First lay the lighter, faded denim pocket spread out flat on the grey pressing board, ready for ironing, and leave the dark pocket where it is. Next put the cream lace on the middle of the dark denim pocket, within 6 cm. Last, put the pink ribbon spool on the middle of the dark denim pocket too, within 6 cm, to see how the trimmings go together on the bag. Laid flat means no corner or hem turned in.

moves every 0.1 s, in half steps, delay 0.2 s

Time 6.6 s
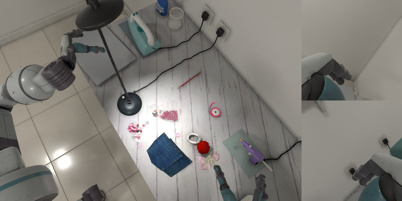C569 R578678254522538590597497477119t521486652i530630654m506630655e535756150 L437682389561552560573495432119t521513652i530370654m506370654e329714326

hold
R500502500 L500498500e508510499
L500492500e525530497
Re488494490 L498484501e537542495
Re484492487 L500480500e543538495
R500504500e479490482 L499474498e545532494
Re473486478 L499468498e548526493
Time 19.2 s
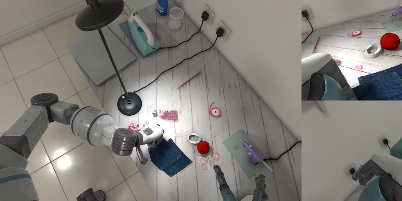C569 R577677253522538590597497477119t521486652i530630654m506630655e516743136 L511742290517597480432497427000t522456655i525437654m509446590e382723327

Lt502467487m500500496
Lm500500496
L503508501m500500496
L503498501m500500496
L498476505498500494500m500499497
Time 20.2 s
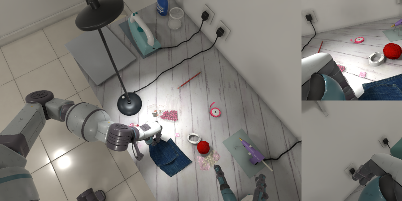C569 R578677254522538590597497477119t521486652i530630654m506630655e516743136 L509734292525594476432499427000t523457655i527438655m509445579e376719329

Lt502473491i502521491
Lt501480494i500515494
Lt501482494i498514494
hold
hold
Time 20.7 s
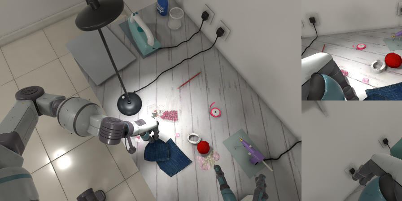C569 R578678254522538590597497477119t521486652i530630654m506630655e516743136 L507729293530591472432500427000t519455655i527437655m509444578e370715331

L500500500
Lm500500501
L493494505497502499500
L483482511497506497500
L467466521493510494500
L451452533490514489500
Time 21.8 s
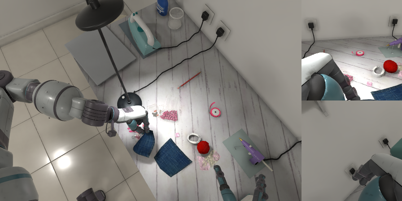C569 R577677254522538590597497477119t521486652i530630654m506630655e516743135 L495717300534586462424501435000t519452654i532438655m509444579e347690338

L469482514496506495500t508485496i502514495
L474486510496506495500i501515494e469394509
L481492507i499514495e477432502
L488496507497502499500i501515494e484464497
L489496504497502499500i502515495m500500501e483486494
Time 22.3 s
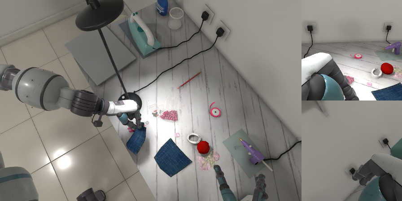C569 R577677254522538590597497477119t521486652i530630654m506630655e516743136 L488712304536582456420503440000t515452654i527437655m509444578e335663341

L489496504499502496500e480508486
L486496503
L485496506499502498500
L485498506499502498500
L488498507
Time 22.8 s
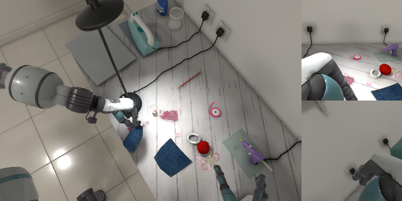C569 R578678254522538590597497477119t521486652i530630654m506630655e516743136 L484711305537581454419504441000t514452653i525436655m509444579e330662338

L487496505499502498500
L485496506
L485498506499502498500
L487496505499502496500
L487496505
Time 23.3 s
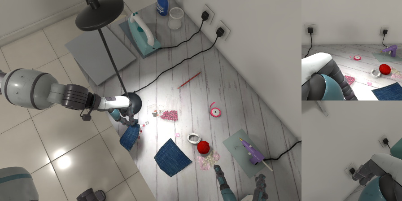C569 R578678254522538590597497477119t521486652i530630654m506630655e516743136 L480710306538580453418505443000t514452653i525436655m509444579e324670331

L464494513498500494500
L434490524497500493500
L413486536498496490500t509484495i503516494
R497498499 L410488546501490491500t509481494i503519493
L415492557502486493500t509479493i504521491e436538390
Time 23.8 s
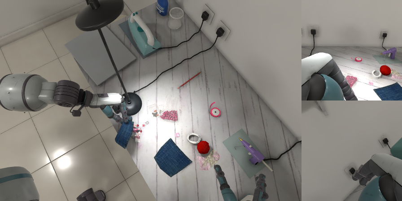C569 R578678254522538590597497477119t521486652i530630654m506630655e516743136 L472708310541577452418508443000t514452653i525436655m509444579e313680318

L425496568501484497500t509476492i504523490
L436498579503482501500t510473490i505525489
L445500589501480504500t510471489i505528487
L452502595500480506500
L461500596500480506500e497490503
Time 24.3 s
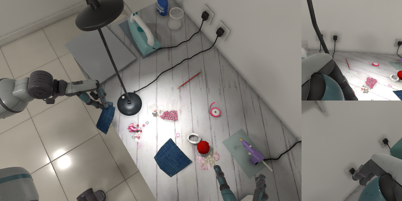C569 R577678254522538590597497477119t521486652i530630654m506630655e516743136 L450706326551576459427514433000t515452653i526437655m509444579e298690291

L468500597500480506500e501486515
L473500600501480508500e508484527
L476502603502478510500e511482534
L481504603500478511500e515480541
L484504602500480511500e516480543
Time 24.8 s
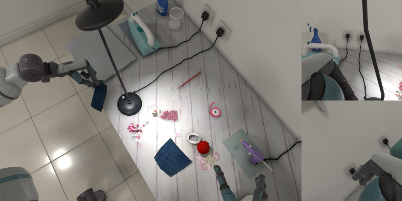C569 R577678254522538590597497477119t521486652i530630654m506630655e516743136 L440706353554578469440510421000t515452653i526437655m509444579e297688292

L487504603502480510500e519476546
L487508603502478510500e520470548
L489510602502478510500
L491512602502478512500
L493518601502478512500
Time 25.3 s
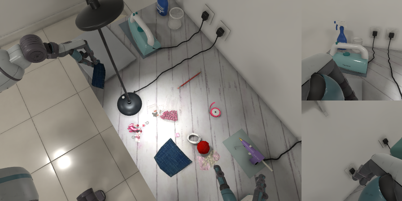C569 R577678254522538590597497477119t521486652i530630654m506630655e516743136 L434708381551583478455504411000t515452653i526437655m509444579e302682304

L493524601502480512500
L491530595501480515500
L488534581504482516500e527460545
L481540558505488519500
L475544535506494523500
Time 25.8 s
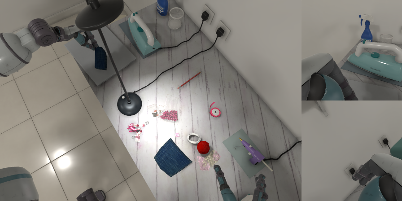C569 R577678254522538590597497477119t521486652i530630654m506630655e516743136 L431714408545588487472500404000t515452653i526438655m509444579e310674317

L473546519507496525500
L472544510508498521500t509473490i504525488
L477540506505500513500t509472490i504526488
L480532503t509478492i503521491m500500499
L486522503501500502500t508485496i502514495
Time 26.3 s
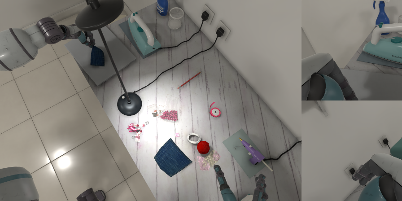C569 R578678254522538590597497477119t521486652i530630654m506630655e516743136 L423726418528596493478500403000t514452653i526437655m509444579e313668322

L492514501
hold
hold
hold
L504490500
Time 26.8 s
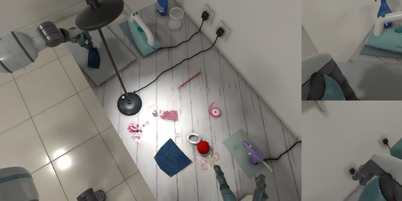C569 R578678254522538590597497477119t521486652i530630654m506630655e516743136 L420731419526596494477500403000t515452653i527438655m509444578e312669322

L508478499
L516460496m500500501e505486509
L521448494
L527440492
L530442493
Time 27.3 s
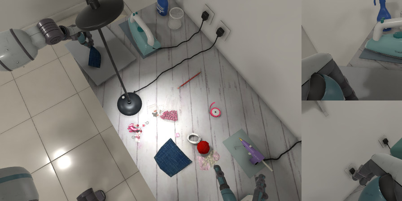C569 R577678254522538590597497477119t521486652i530630654m506630655e516743136 L423725418526596494477500403000t515452653i527438655m509444578e313668322

L534446494499500496500
L537450491497500491500
L541454491496500484500
L543458490495500481500
L545462490495500481500
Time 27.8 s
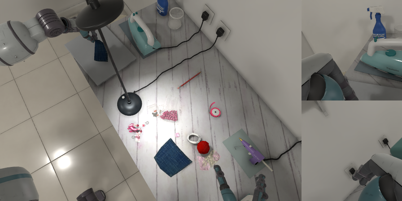C569 R578678254522538590597497477119t521486652i530630654m506630655e516743136 L432710416530595493478500403000t515452653i527438655m509444579e315665326

L545464490497500480500
L535474491496500484500
L523482494498500490500
hold
L502498499499500498500e498492501
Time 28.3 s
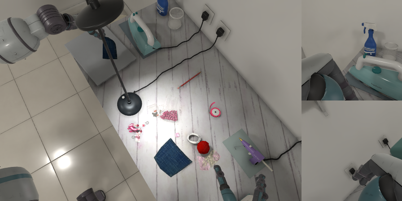C569 R578678254522538590597497477119t521486652i530630654m506630655e516743136 L443700413545589490478500403000t515452653i527438655m509444579e318665328

L500500500
hold
hold
hold
hold
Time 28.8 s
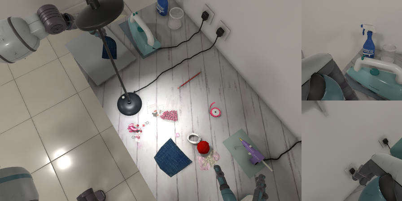C569 R578678254522538590597497477119t521486652i530630654m506630655e516743136 L444700413546588490478500403000t515452653i527438655m509444579e318664328

hold
L494504500496500506500
L485508501492500512500
L475512501484500519500
L468514499479500525500
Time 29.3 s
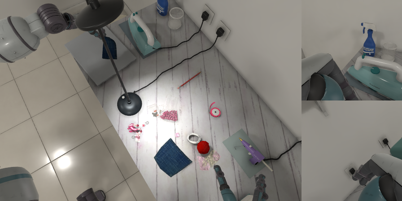C569 R577678254522538590597497477119t521486652i530630654m506630655e516743136 L443700413544589488478497403000t515452653i527438655m509444579e318664329

L466514500476500528500t508483495i501515494
L464516501474500529500t508481494i502517493
L464516501474500529500t509478493i503520492
L462518501477500530500t509476492i503523490
L464518501477500530500t508474490i502525488
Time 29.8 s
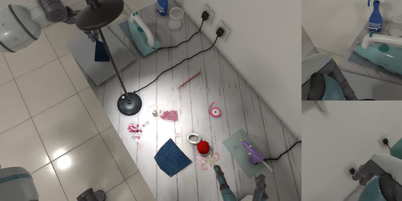C569 R578678254522538590597497477119t521486652i530630654m506630655e516743136 L433705412523592469481473406000t515452653i528438655m509444579e323657333

L466518500477500530500t509471489i504527487
L472522504476500528500t509471489
L480526510479500525500
L494526517487500518500
L506528521495500508500t510474491i504525489
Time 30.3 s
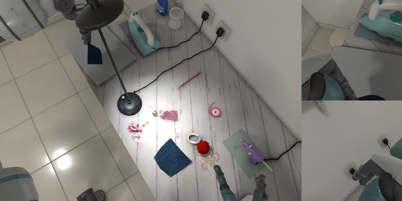C569 R577678254522538590597497477119t521486652i530630654m506630655e516743136 L423710412500586449491449414000t514452653i526438655m509444579e332648341

L516532526t509477492i503522490m500500499
L522534530t509480493i503519492
L524536531t509477492i503521491
L524534531t510475491i504524489
L519534529t510473490i505526488
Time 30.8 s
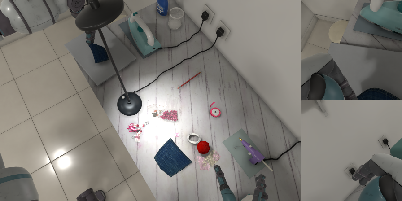C569 R577678254522538590597497477119t521486652i530630654m506630655e516743136 L426718418495583445494445417000t513452653i525437655m509444578e343639347

L514532527t510471489i504527487
L508532527i505527487
L503530525m500500501
L501524519
L500516513t510474491i504524489e513506506
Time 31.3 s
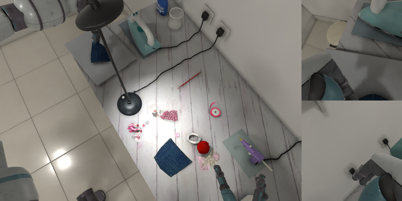C569 R577678254522538590597497477119t521486652i530630654m506630655e516743136 L430728426495583445494445417000t514452653i526438655m509444578e356635352

Lt509481494i503518493m500500499e503508503
Lt509485496i502513495
L500500500
hold
Lm500500501
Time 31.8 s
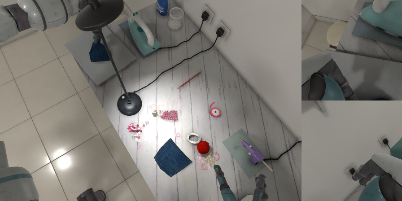C569 R577678254522538590597497477119t521486652i530630654m506630655e516743136 L430730428495584445494445417000t514453653i526438654m509444578e359636353

hold
hold
L499496498505502496500
L499492496511502490500
L495488493516500481500
L494486489519500476500
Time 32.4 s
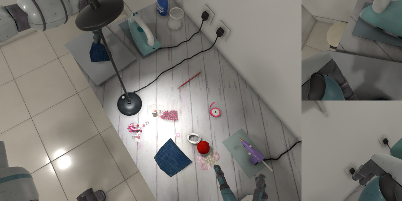C569 R578678254522538590597497477119t521486652i530630654m506630655e516743136 L430730428496584447493446416000t514453653i526438654m509444579e357636352

L496484489522500473500t509482495i502515494
L496486489522500473500t510479494i503518493
L496488489521500471500t510476492i504520491
L494488489522500473500t510474491i504522490
L491494493517500477500t511472489i505525488
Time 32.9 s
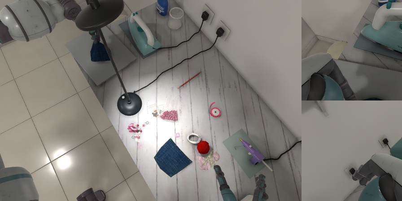C569 R577678254522538590597497477119t521486652i530630654m506630655e516743136 L430727427514592463484466408000t513453653i526439654m509444579e336645343

L489504493513500482500t511471489i505527487
L489516498507500489500t510474491i504524489e476514481
L485524501t510476492i504521491
L486522503t509483495i502514494m500500499
L488516502t509485496i502513495
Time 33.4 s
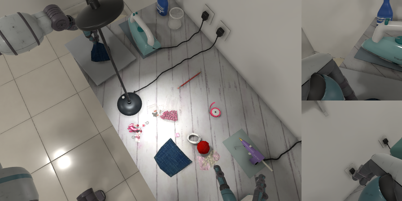C569 R577678254522538590597497477119t521486652i530630654m506630655e516743136 L428727425531592477479483404000t514452653i526438654m509444579e323655334

hold
Li502513495
L500500500m500500501
hold
Li502512495
Lt509491498i501506498m500501503
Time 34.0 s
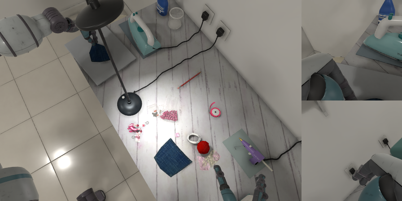C569 R578678254522538590597497477119t521486652i530630654m506630655e516743136 L426730426532592477479483404000t513452653i525438654m509444578e322656333

Lt509502499i499493500m500502509
Lt508510500i497481502m500500510
Lt509511500i498482500m500500508
Li498486500m500500507
Lt501504500i500496499
Li500499500m500500502
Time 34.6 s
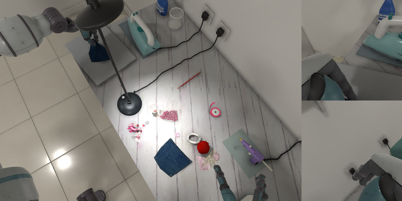C569 R578678254522538590597497477119t521486652i530630654m506630655e516743136 L426730426532592477479483404005t521460653i523423655m509445589e322656333

Lt500502500i500499500
L498492501t499502500
L492480501502500499500t499503500i499498500
L482464503502500495500t499504500i499497500
L470454505503498486500t500503500
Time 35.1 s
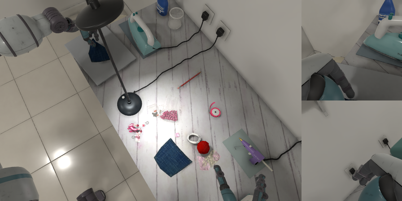C569 R578678254522538590597497477119t521486652i530630654m506630655e516743136 L426730426532592477479483404012t522465653i523419655m509445593e322656333

L458448507504498477500t500504500i499496500
L450448508506500470500t500502500i500498500e456546450
L446446509507500467500t500504500i499496500
L448448509508498469500t500502500i500498500
L459460509505498475500t500503500i499497500
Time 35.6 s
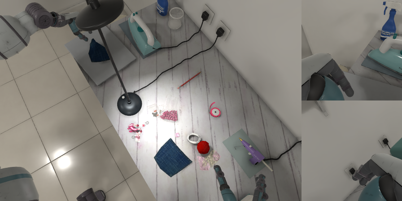C569 R578678254522538590597497477119t521486652i530630654m506630655e516743136 L418717427546587481477491403019t521469653i522414655m509445593e313664324

L472472506504500482500i500498500
L486486503503500490500
hold
L500500500
hold
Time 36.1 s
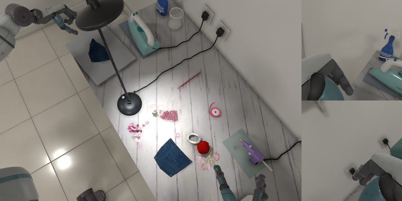C569 R577678254522538590597497477119t521486652i530630654m506630655e516743136 L409707430563577486477500403024t521473653i522411655m509445593e308675315

L502504499498500501500
L505516492494500502500
L509528484491500505500
L516546475486500507500
L520562467483500511500e502480510
L523568464481502513500e506476515
